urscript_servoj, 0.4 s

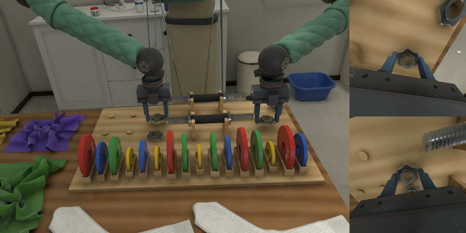R joints 73 18 -110 96 -110 67 -112, 658 79 45, 0 0 -100, -28 96 0, 55. L joints 11 58 -33 109 53 -84 50, 598 449 45, 0 0 -100, -28 96 0, 55. Torso joints 855. Camera 1484 443 613, -79 -29 -54, -30 95 -7
servoj([1.2808, 0.3141, -1.9206, 1.6674, -1.9199, 1.1688, -1.9508]) # right
rq_move(127) # right
servoj([0.1925, 1.0116, -0.5678, 1.9013, 0.9333, -1.4654, 0.8663]) # left
rq_move(128) # left
set_torso([0.855])

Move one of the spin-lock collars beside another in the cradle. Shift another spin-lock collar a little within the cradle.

servoj([1.3026, 0.3288, -1.9082, 1.6712, -1.8943, 1.1796, -1.9746]) # right
rq_move(162) # right
servoj([0.2029, 1.0134, -0.5635, 1.8829, 0.9435, -1.4655, 0.8478]) # left
rq_move(162) # left
